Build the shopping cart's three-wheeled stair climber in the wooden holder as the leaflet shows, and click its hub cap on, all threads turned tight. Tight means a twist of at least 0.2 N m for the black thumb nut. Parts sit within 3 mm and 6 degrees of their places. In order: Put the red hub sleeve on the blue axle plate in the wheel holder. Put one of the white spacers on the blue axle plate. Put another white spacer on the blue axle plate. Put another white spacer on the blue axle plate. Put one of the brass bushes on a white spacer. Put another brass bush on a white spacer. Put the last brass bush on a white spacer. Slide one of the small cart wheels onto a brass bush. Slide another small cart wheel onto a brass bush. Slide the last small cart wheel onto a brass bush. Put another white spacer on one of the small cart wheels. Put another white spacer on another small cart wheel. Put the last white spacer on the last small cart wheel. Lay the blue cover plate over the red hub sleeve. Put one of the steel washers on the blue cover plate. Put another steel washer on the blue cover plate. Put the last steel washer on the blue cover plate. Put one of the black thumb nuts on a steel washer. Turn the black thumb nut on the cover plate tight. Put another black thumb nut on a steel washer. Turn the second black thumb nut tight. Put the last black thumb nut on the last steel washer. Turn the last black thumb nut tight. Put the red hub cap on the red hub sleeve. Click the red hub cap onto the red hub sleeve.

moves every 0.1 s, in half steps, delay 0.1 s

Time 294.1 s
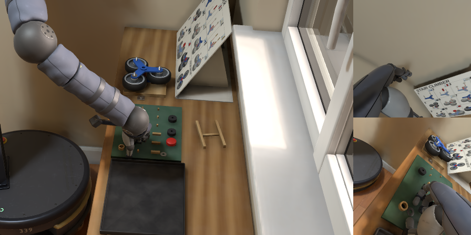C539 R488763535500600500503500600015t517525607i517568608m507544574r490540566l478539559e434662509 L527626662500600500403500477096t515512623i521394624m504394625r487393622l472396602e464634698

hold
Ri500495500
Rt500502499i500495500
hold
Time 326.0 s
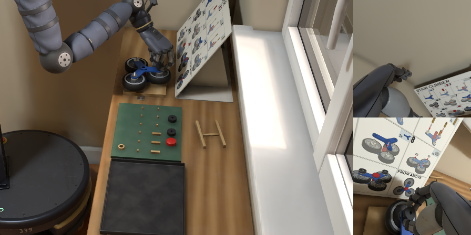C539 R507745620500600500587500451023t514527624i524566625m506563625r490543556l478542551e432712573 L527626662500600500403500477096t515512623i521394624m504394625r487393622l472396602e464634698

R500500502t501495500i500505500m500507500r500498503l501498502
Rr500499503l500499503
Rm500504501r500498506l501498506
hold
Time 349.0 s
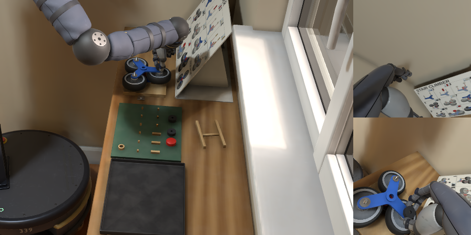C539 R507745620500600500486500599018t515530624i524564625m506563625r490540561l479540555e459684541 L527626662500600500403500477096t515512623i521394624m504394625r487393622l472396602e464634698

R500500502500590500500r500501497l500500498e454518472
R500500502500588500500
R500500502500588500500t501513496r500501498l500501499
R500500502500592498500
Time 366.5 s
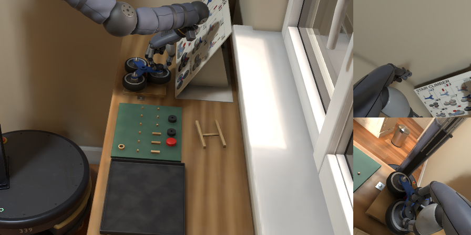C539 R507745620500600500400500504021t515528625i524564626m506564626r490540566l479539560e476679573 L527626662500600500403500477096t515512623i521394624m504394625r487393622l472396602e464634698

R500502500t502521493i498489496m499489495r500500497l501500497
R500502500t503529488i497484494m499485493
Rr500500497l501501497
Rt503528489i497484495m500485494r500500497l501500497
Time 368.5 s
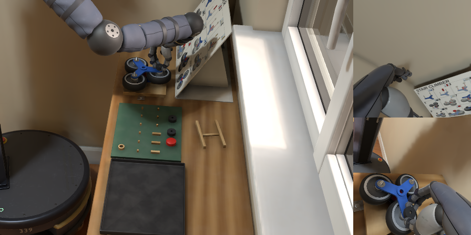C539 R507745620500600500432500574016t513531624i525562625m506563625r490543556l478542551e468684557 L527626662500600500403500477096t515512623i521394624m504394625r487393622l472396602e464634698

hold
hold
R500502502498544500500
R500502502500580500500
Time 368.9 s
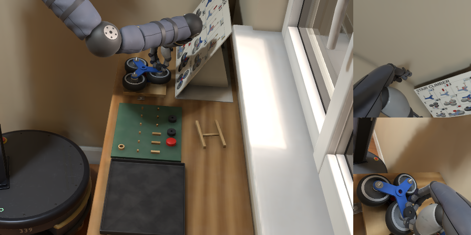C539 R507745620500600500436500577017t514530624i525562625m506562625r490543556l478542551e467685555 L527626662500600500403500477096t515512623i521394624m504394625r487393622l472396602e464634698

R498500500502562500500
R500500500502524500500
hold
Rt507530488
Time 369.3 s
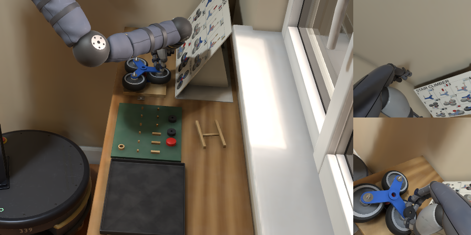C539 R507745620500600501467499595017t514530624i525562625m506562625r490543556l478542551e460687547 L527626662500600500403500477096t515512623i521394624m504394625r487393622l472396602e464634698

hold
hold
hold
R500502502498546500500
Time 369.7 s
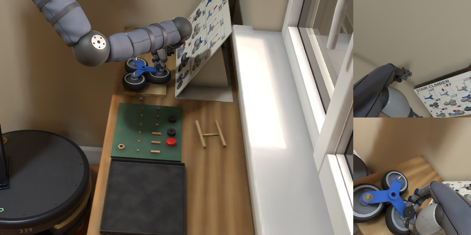C539 R507745620500600501467499595017t515530624i525562625m506562625r490543556l478542551e460687547 L527626662500600500403500477096t515512623i521394624m504394625r487393622l472396602e464634698

R500502502498582500500
R498500500500562500500
R498500500502524500500
hold
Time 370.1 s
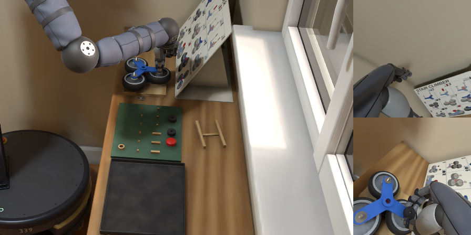C539 R507745620499600500506500600016t514530624i525562625m506562625r490543556l478542551e454688541 L527626662500600500403500477096t515512623i521394624m504394625r487393622l472396602e464634698

hold
R500500502
R500500502500506498500
R500502502500538500500
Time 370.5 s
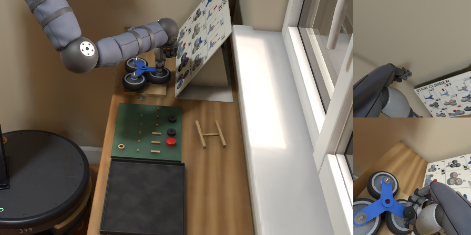C539 R507745620500600500507500600017t514530624i525562625m506562625r490543556l478542551e453688540 L527626662500600500403500477096t515512623i521394624m504394625r487393622l472396602e464634698

R501502504500572500500e439542498
R500500502500562500500e439550510
R500500500500530500500
Rt509530488
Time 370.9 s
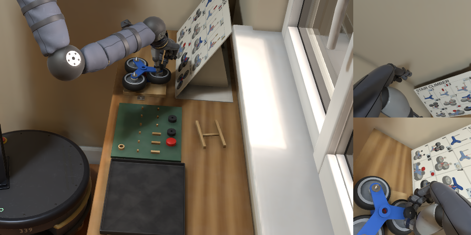C539 R507745620500600500543500590016t513530624i525561625m506562625r490543556l478542551e445695540 L527626662500600500403500477096t515512623i521394624m504394625r487393622l472396602e464634698

hold
hold
hold
hold
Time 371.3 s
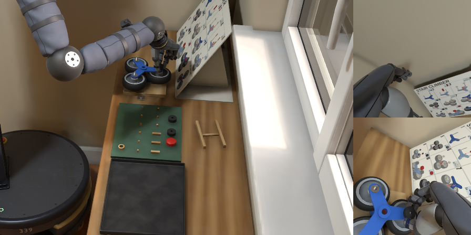C539 R507745620500600500544500590016t514530624i525561625m506562625r490543556l478542551e444695540 L527626662500600500403500477096t515512623i521394624m504394625r487393622l472396602e464634698

R500502502500538500500
R500502502500570500500
R500500502500554498500
R500500502500522498500
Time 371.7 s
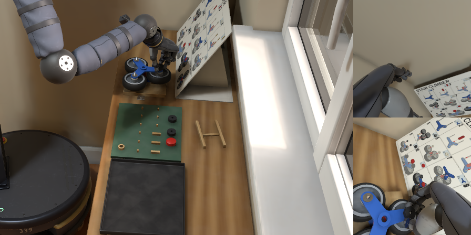C539 R507745620500600501568500573016t513530624i525561625m506562625r490543556l478542551e439698542 L527626662500600500403500477096t515512623i521394624m504394625r487393622l472396602e464634698

Rt510530488
hold
hold
R500502502498536500500
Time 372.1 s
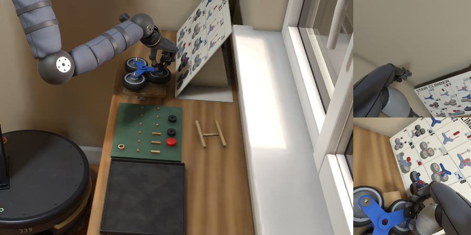C539 R507745620500600500571499570016t513530624i525561625m506562625r490543556l478542551e437700543 L527626662500600500403500477096t515512623i521394624m504394625r487393622l472396602e464634698

R500502502500566502500e453546557
R500500502500552500500
R500500502500522500500
Rt512530487
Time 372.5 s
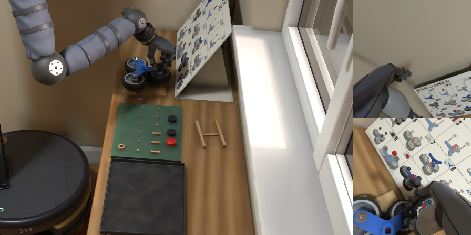C539 R507745620500600500589500545016t512530624i525561625m507562625r490543556l478542551e431706550 L527626662500600500403500477096t515512623i521394624m504394625r487393622l472396602e464634698

hold
R502502500498506500500
R502502502498530500500
R502502502500552500500t513530487i496485494
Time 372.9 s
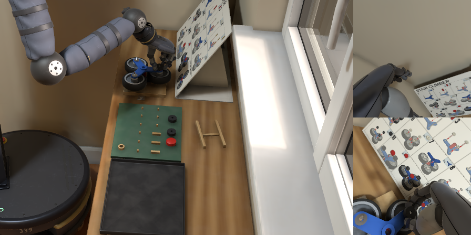C539 R507745620500600500591500541016t513530624i525561625m507562625r490543556l478542551e431707551 L527626662500600500403500477096t515512623i521394624m504394625r487393622l472396602e464634698

R500500502500540500500
hold
hold
hold
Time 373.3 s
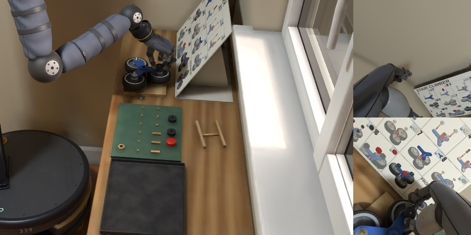C539 R507745620500600500598500521016t513530624i524561625m506562625r490543556l478542551e427710558 L527626662500600500403500477096t515512623i521394624m504394625r487393622l472396602e464634698

hold
R502502502500532500500t514531487
R502502502500556500500
R500500502498544500500
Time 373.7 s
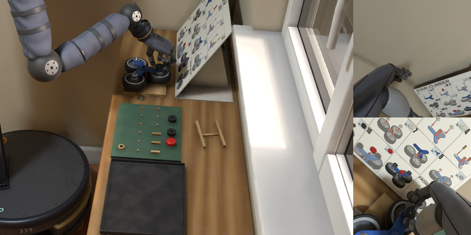C539 R507745620500600501600500507017t515529624i524561625m506562625r490543556l478542551e426711561 L527626662500600500403500477096t515512623i521394624m504394625r487393622l472396602e464634698

hold
hold
hold
hold
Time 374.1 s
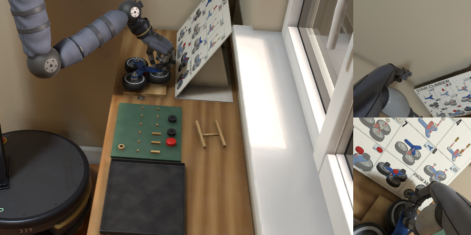C539 R507745620500600500600500495017t515529624i524561625m506562625r490543556l478542551e424713567 L527626662500600500403500477096t515512623i521394624m504394625r487393622l472396602e464634698

hold
R500502502500532500500e507502521
R500502500500556500500e520502532
R502500500500544500500
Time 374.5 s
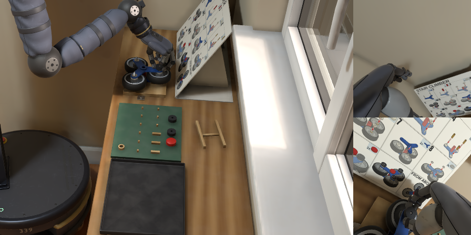C539 R507745620500600500598500481017t515530624i524561625m506563625r490543556l478542551e425713568 L527626662500600500403500477096t515512623i521394624m504394625r487393622l472396602e464634698

Re511500509
hold
hold
R500502500500506500500e506498503
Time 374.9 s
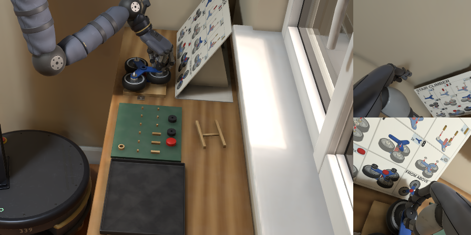C539 R507745620500600500595500469017t514530624i524561625m507563625r490543556l478542551e427713571 L527626662500600500403500477096t515512623i521394624m504394625r487393622l472396602e464634698

R500502500500510500500e510496501
R502502500500512500500e512496500
R502502500500512500500
R500500500498510500500e508498503
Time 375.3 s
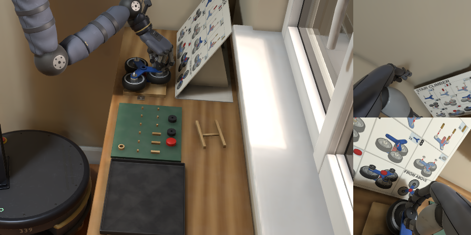C539 R507745620500600501593500464017t513529624i524561625m507563625r490543556l478542551e429713570 L527626662500600500403500477096t515512623i521394624m504394625r487393622l472396602e464634698

R500502500498508500500
R502502500500506502500
R500500498500506502500
hold
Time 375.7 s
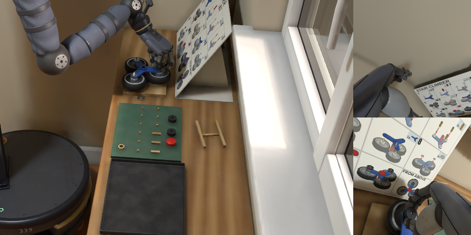C539 R507745620500600500592500461017t512530624i524561625m507563625r490543556l478542551e430712571 L527626662500600500403500477096t515512623i521394624m504394625r487393622l472396602e464634698

R500502500500504500500t516531487i497486495
hold
hold
Rt509517495i498492497m499492497
Rt499500500i500499500m500499500
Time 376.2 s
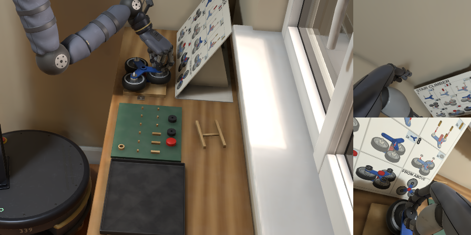C539 R507745620500600500592500460017t513530624i524561625m507563625r490543556l478542551e430713571 L527626662500600500403500477096t515512623i521394624m504394625r487393622l472396602e464634698

Rt500498500i500501500m500501500
Rt501498500i500503500m500503500
Rt502497500i500504500m500504500
R500500500t503493500i500508500m500508500r500499502l500499501
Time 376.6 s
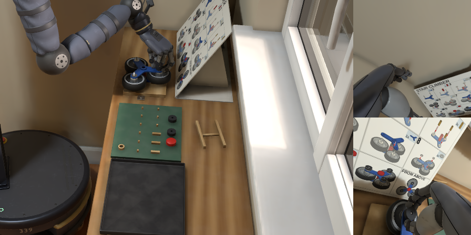C539 R507746620500600500591500459021t511527624i524563625m507565625r490543556l478542551e430713571 L527626662500600500403500477096t515512623i521394624m504394625r487393622l472396602e464634698

Rt504491500i500508500m500507500r500496504l501497503
Rt503492500i500506500r500499505l500499504
Rt502497500r500499503l500499503
Rt500501500r500501504l500501504
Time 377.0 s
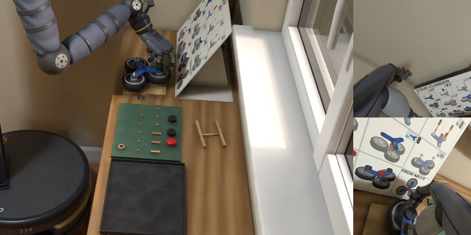C539 R507746620500600500591500459038t515519624i524572625m507573626r490540560l478540554e430713571 L527626662500600500403500477096t515512623i521394624m504394625r487393622l472396602e464634698

R500486500l501499504
R499464496500498500500r500501503l501499504
R503458490500494500500r500500502
R505472477500488500500
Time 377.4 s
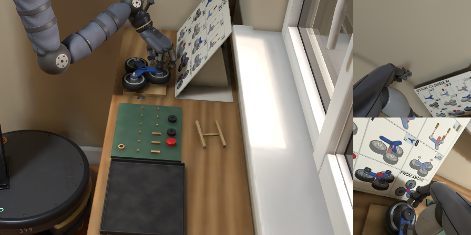C539 R507742620500600500591500459038t515520624i524573625m507573626r490541564l479539558e431712571 L527626662500600500403500477096t515512623i521394624m504394625r487393622l472396602e464634698

R507490465500482500500r500499501
R510502454500476500500r500499501
R511508446500472500500
R514512438500470500500
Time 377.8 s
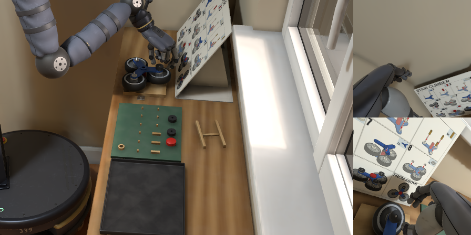C539 R509739613500600500596500471038t515520624i524573625m507573626r490541565l479539559e431711563 L527626662500600500403500477096t515512623i521394624m504394625r487393622l472396602e464634698

R513516434500466500500
R515516433502466500500e491460408
R513518434502466500500
R513518432500466500500
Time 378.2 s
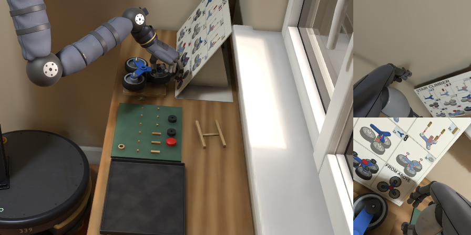C539 R512742599500600500600500495038t515520624i524573625m507573626r490540566l479539559e429705545 L527626662500600500403500477096t515512623i521394624m504394625r487393622l472396602e464634698

R515518433500464500500
R515518433500464500500
R513516434500466500500
R513516434500466500500
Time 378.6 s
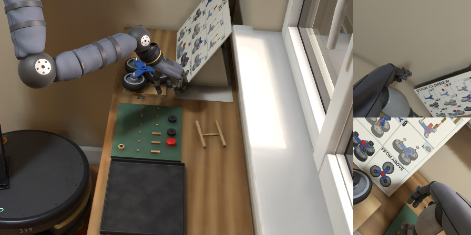C539 R515746585500600500598500522038t515520624i524573625m507573626r490540566l479539560e428694529 L527626662500600500403500477096t515512623i521394624m504394625r487393622l472396602e464634698

R514518438502468500500
R512516444502470500500
R508510458500478500500
R503502479
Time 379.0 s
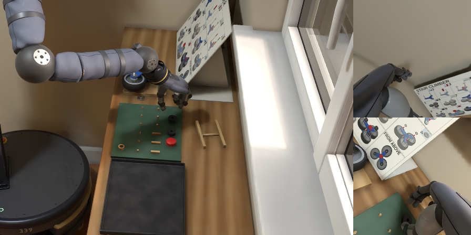C539 R517750572500600500590500544038t515520624i524573625m507573626r490540566l479539560e431682519 L527626662500600500403500477096t515512623i521394624m504394625r487393622l472396602e464634698

R499500496
hold
hold
hold
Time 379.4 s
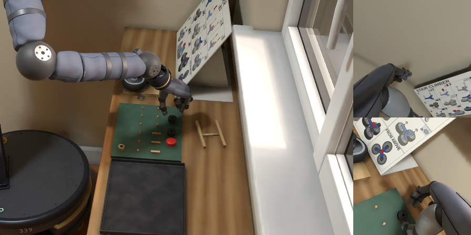C539 R518750569500600500588500548038t515520624i524573625m507573626r490540566l479539560e431680518 L527626662500600500403500477096t515512623i521394624m504394625r487393622l472396602e464634698

R500520500
R500538500
R500540500
R500530500
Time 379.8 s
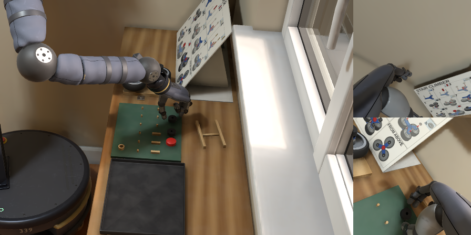C539 R518755569499600500588501548038t515520624i524573625m507573626r490540566l479539560e431682519 L527626662500600500403500477096t515512623i521394624m504394625r487393622l472396602e464634698

R500516500
hold
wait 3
Rt500504500i500496500m499495500
Ri500495500
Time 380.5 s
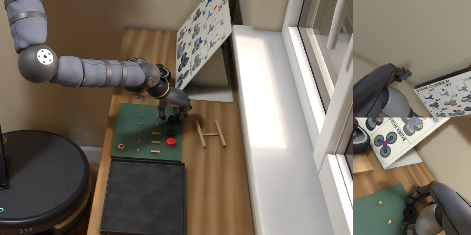C539 R518758569500600500588500548038t515520624i524573625m507573626r490540566l479539560e431683521 L527626662500600500403500477096t515512623i521394624m504394625r487393622l472396602e464634698

Rt500504500i500495500m500494499
Rt500503501i500495500m500494500
Rt500503500i500495500m500495500
Rt500504500i500495500m500495500
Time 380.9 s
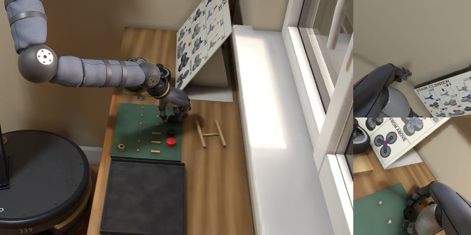C539 R518758569500600500588500548027t515524624i524567625m506566625r490540566l479539559e431683521 L527626662500600500403500477096t515512623i521394624m504394625r487393622l472396602e464634698

Rt500505500i500495500m500495500
Rt500499500i500495500m500497500
Rt500503499i499499499m500499499
Rt501509498i499498499m500497498r500500499l500501499
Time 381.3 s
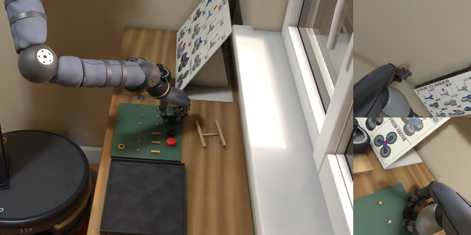C539 R518758569500600500588500548021t515526625i524562626m506562626r490540566l479539560e431683521 L527626662500600500403500477096t515512623i521394624m504394625r487393622l472396602e464634698

Rt501516496i499496498m500495497r500500497l501500497
Rt501515496i499494498m500494497l501500497
R500498500t501514496i499493498m500493497r500500497l501500497
R500488500r500500497l501500497
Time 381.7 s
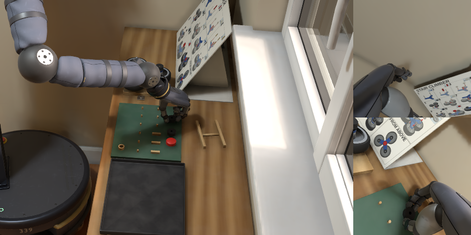C539 R518758569500600500588500548019t515528624i524562625m506562625r490540563l479539557e431683521 L527626662500600500403500477096t515512623i521394624m504394625r487393622l472396602e464634698

R498474502
R490464514500492500500r500500497l500500498
R479460525500482500500
R469466539500472500500r500501497l500501498
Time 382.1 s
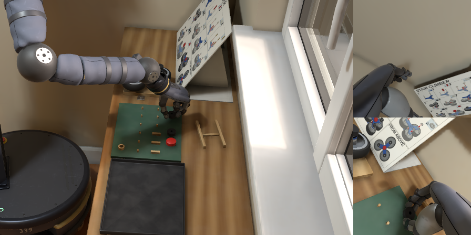C539 R517754570500600500587500550018t515528624i524562625m507562625r490540560l479539554e431681519 L527626662500600500403500477096t515512623i521394624m504394625r487393622l472396602e464634698

R462474548500466500500
R461480552502466500500
R462480550502466500500r499501499l500501499
R460480550500466500500
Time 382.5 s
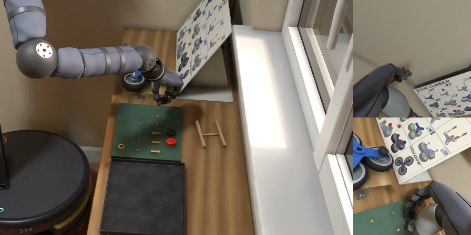C539 R510747579500600500573500568018t515528624i524562625m507562625r490541557l479540552e432677516 L527626662500600500403500477096t515512623i521394624m504394625r487393622l472396602e464634698

R460480550500466500500
R460480550500464502500r500501499l500501499
R460480550500464502500
R460480550500466500500
